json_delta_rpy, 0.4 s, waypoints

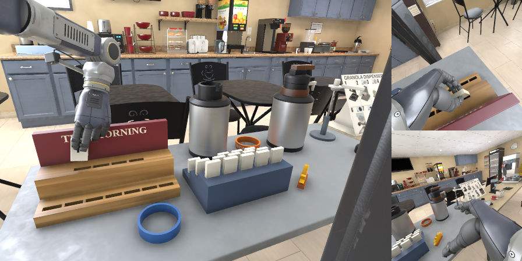R 299 -304 1049, 52 62 -58, 85 -45 28, 96, tips 15 -12 123, 21 106 124, 4 106 125, -13 107 122, -28 104 102. L 321 469 917, 5 37 -93, 86 46 23, 8, tips 16 -34 124, 24 -57 125, 6 -57 124, -10 -43 56, -22 -42 51. Base. Camera -141 107 1173, 91 14 -39, 16 -99 2

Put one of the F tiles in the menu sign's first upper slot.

{"right": {"position": {"x": 0.1, "y": 0.1, "z": -0.1}}, "left": {"position": {"x": 0.6, "y": -1.1, "z": -15.8}, "rotation": {"roll": 0.8, "pitch": -0.4, "yaw": -1.3}, "grip": 0.00, "thumb": {"thumb_x": 0.0, "thumb_y": -10.0, "thumb_z": -3.0}, "index": {"index_x": -0.6, "index_y": 6.1, "index_z": -1.6}, "middle": {"middle_x": 0.0, "middle_y": 3.0, "middle_z": -1.0}, "ring": {"ring_x": -0.2, "ring_y": -0.2, "ring_z": -0.1}, "little": {"little_x": 0.4, "little_y": -0.1, "little_z": 0.0}}, "base": {"forward": 0.1, "left": 0.0, "turn_left": 0.0}}
